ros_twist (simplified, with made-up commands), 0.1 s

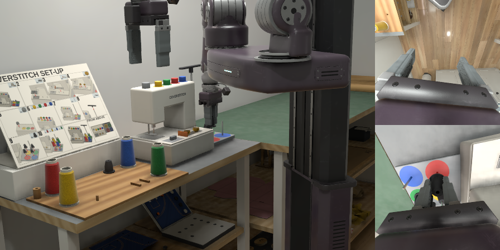R -24 -616 95, 0 0 -100, 80 59 0, 26. L 373 181 433, 0 0 -100, -40 92 0, 94. Base. Camera 582 1254 537, -26 -94 -23, -96 27 -3

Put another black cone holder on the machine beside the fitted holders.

right_twist: {linear: {x: 0.000, y: 0.000, z: -0.077}, angular: {x: 0.00, y: 0.00, z: 0.00}}
right_gripper: {position: 0.001}
left_twist: {linear: {x: 0.000, y: 0.000, z: 0.000}, angular: {x: 0.00, y: 0.00, z: 0.00}}
left_gripper: {position: 0.094}
cmd_vel: {linear: {x: 0.000, y: 0.000}, angular: {z: 0.00}}
